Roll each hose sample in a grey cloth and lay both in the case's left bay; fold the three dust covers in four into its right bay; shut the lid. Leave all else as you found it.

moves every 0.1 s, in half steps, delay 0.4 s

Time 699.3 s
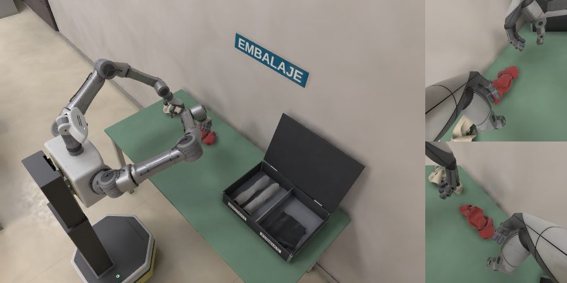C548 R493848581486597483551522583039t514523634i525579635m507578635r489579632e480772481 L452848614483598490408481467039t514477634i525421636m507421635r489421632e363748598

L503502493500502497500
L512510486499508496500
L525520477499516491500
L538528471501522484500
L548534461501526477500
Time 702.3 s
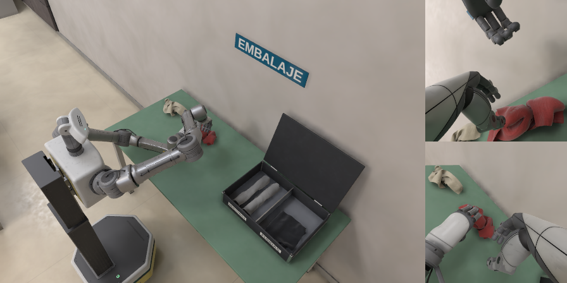C548 R493848581486597483551522583039t514523634i525579635m507578635r489579632e480772481 L482877610538571560462571440039t514477634i525421636m507421635r489421632e367866582

L508522514i500498500m500498500r500498500
L510528517
L510526517
L505520511500500500500
L501514504
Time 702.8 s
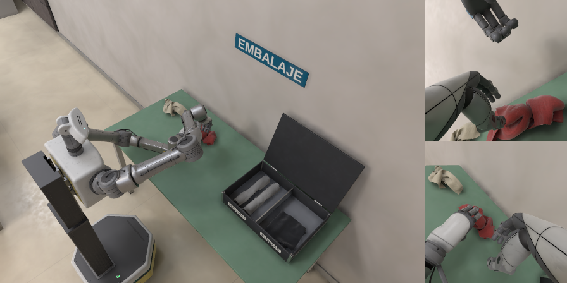C548 R493848581486598483551522583039t514523634i525579635m507578635r489579632e480772481 L484879612537571560463571440041t514478634i525421636m507420636r489420632e368866581

L500512503
L500512503
L500512503
L500512503
L500508503
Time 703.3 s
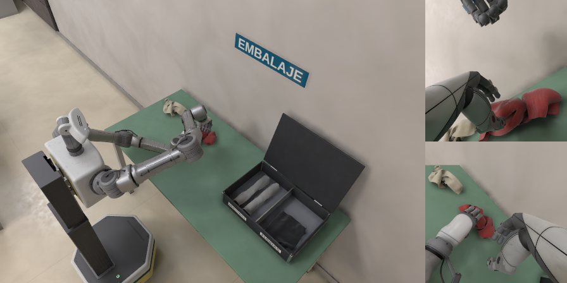C548 R493848581486598483551522583039t514523634i525579635m507578635r489579632e480772481 L486885615537571560462571440043t514479634i525419636m507419636r489419632e369866580

hold
hold
hold
hold
hold
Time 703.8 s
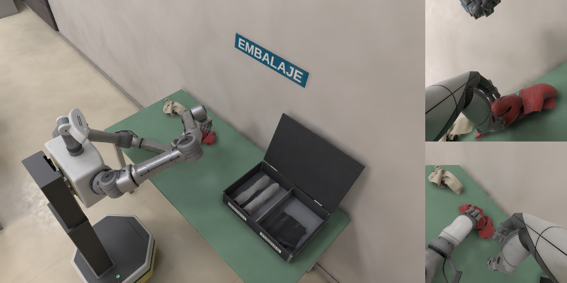C548 R493848581486597483551522583039t514523634i525579635m507578635r489579632e480772481 L486888615537571560462571440043t514479634i525419636m507419636r489419632e370866579

L496496501
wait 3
L500498507
L506498515
L507498517
L507498517
L505496518
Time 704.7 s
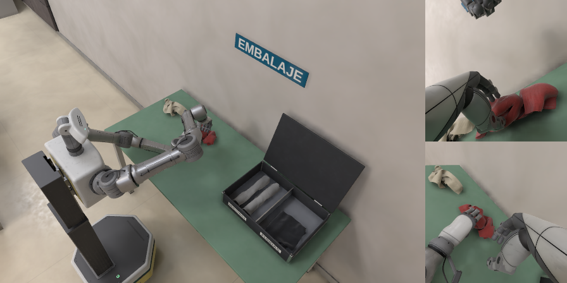C548 R493848581486597483551522583039t514523634i525579635m507578635r489579632e480772481 L486888616537571560462571440043t514479634i525419636m507419636r489419632e370866579

L506496515t500498500i500502500m500502500r500502500
L501498509t501494500i500506500m500506500r500506500
L496500501t501491500i500509500m500509500r500509500
Lt502489500i500511500m500511500r500511500
L496500498t502490500i500511500m500511500r500511500
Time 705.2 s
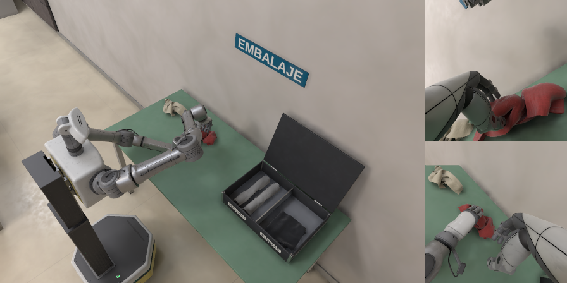C548 R493848581486597483551522583039t514523634i525579635m507578635r489579632e480772481 L489888621537571560462571440043t514479634i525419636m507419636r489419632e372863579

L494500499t502490500i500506500r500506500
L493500497t500498500i500506500m500506500r500506500
L493500497t500497500i500504500m500504500r500504500
Lt500497499i499504499m500502499r500505500
L496500498t501484495i498509497m500505498r500506500
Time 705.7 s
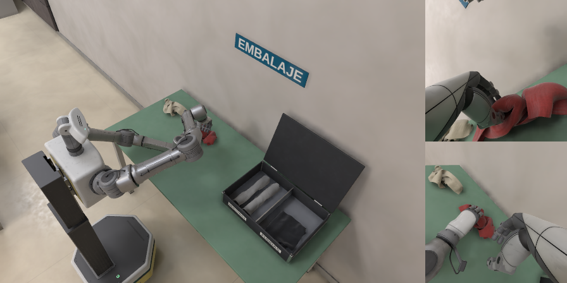C548 R493848581486597483551522583039t514523634i525579635m507578635r489579632e480772481 L489889621537571560462571440017t516466634i525433636m507433636r489433632e372863579

L495500496t503475491i498514495m500507497r500506500
L493502497t502479492i498511495
Lt501486494i499509496
L496500498t500489496i498508497r500502499
Lt500488496i499509497
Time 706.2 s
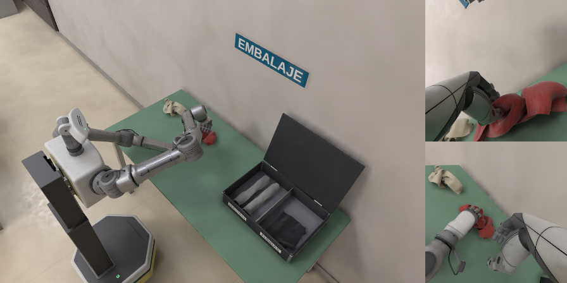C548 R493848581486597483551522583039t514523634i525579635m507578635r489579632e480772481 L488889621537571560462571440001t518457632i524440634m507439635r489440632e371864579

L496498498t501481492i498514495m499506498
Lt502480491i498515494m499507497
Lt502479490i497515494r500501500
Lt502479490i496515494
Lt502479490m500506497
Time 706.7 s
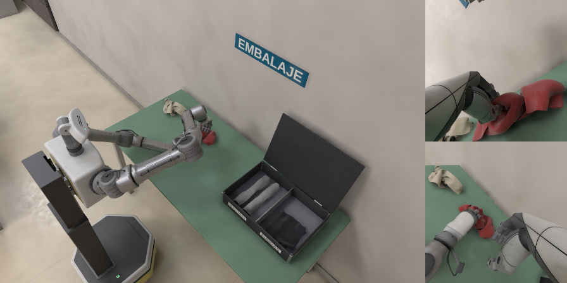C548 R493848581486597483551522583039t514523634i525579635m507578635r489579632e480772481 L487890620537571560462571440000t518454632i525439635m507441634r489444631e371865579

Lt502479490
Lt502479490i497516493
Lt502479490
R496498498 L494492499498500501500t502479490r500501500
R494498487503500498500 L484468499492504506500t502479490e487494524
R488496476507500495500 L474442498484506509500t502479490e478492538
R485496469508500494500 L472428498481506511500t502479490
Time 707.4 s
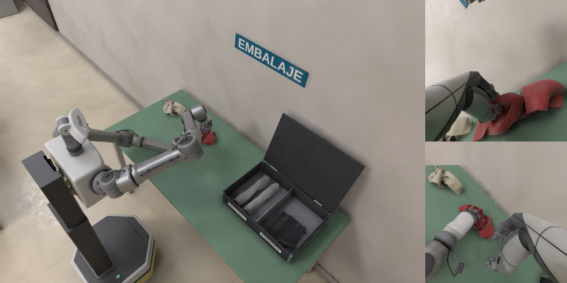C548 R493848581486597483551522583039t514523634i525579635m507578635r489579632e480772481 L487890620537571560462571440000t518453632i524440635m506442634r489445631e371865579

R487496468507500493500 L469430498482508513500t502479490
R489498471507500493500 L466440500485508513500t502479490
R489498474508500494500 L461450503486508512500t502479490
R488498472508500494500 L458456503486508512500t502479490
R486498470508500494500 L456456504486508512500t502479490e480484534
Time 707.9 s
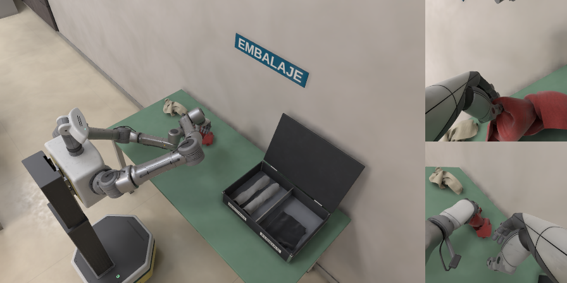C548 R491848575490599488552515584039t514523634i525579635m507578635r489579632e482771472 L481877619534581548453559434000t518453632i524440635m506442634r489446631e365863587

R486498470508500494500 L456454504486508512500t502479490e483480534
R488498472508500494500 L458454503486508512500t502479490e485478530
R489498471507500495500 L460454502488508511500t502479490
R489500471507500495500 L458456503488508511500t502479490
R489500471508502494500 L458456503486508512500t502479490
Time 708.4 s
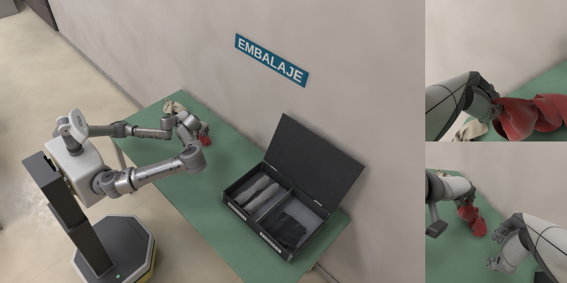C548 R489848568497600496553505585039t514523634i525579635m507578635r489579632e485771461 L470865620528590534442544431000t518453632i524440635m506442634r489446631e358860596

R488498472508500494500 L458454503486510512500t502479490
R486498470508500494500 L458456503486510512500t502479490
R488496472507500495500 L461460503486508512500t502479490
R491498484503500498500e501502487 L475472503t502479490
Re500498503 Lt502479490
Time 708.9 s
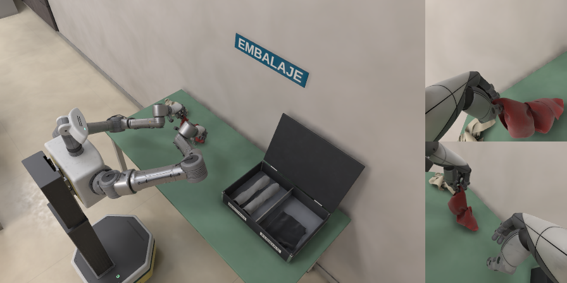C548 R486848560502600504553496585039t514523634i525579635m507578635r489579632e486774451 L459853620520596521432529432000t518453632i524440635m506442634r489446631e354855603

L497498500500500503500t502479490
Lt502479490
L499498498500500500500t502479490
Lt502479490
Lt502479490
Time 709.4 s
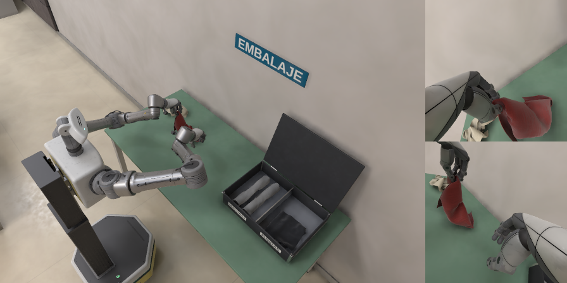C548 R485848557504600507553492584039t514523634i525579635m507578635r489579632e486775447 L454848620515598514428521434000t518453632i524440635m506442634r489446631e354851606

Lt502479490
Lt502479490
Lt502479490
Lt502479490
Lt502479490
